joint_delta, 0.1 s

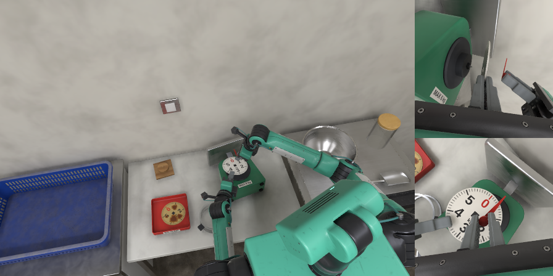R joints 52 16 -56 89 -129 83 0, 645 15 193, 23 34 -91, 83 -56 0, 15. L joints -6 -2 -11 111 -148 36 56, 584 67 151, 84 -49 -24, 21 -11 97, 2. Torso joints 836. Base. Camera -67 244 1318, 60 -8 -79, -23 -97 -8

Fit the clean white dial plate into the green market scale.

R500500500500500500500486 L523475491464485490493498 B500500500
